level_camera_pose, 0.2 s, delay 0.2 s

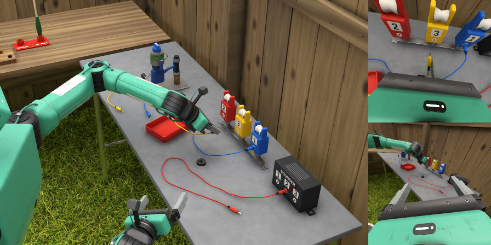R -55 943 995, 34 7 94, 88 -37 -30, 110. L 109 1064 1478, 68 68 27, 37 -1 -93, 10. Base. Camera 1153, 0 57 82, 100 0 0
R486736499534507594588463470110 L527766620568568527537499407010 B500500500

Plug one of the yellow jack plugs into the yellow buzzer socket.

L534768620566568530542499409000
